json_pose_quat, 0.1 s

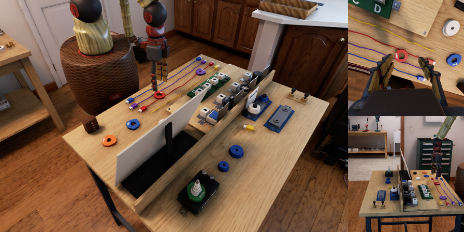R 375 166 92, 0 -1 -100, 66 -75 1, 72. Base. Camera 1081 -153 612, -64 35 -68, 49 87 -1
{"arm": {"position": [0.375, 0.166, 0.092], "rotation": [0.006, 0.935, 0.353, -0.003], "gripper": 0.072}, "base": [0.000, 0.000, 0.000]}

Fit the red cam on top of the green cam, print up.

{"arm": {"position": [0.358, 0.170, 0.056], "rotation": [0.001, 0.917, 0.398, -0.006]}}
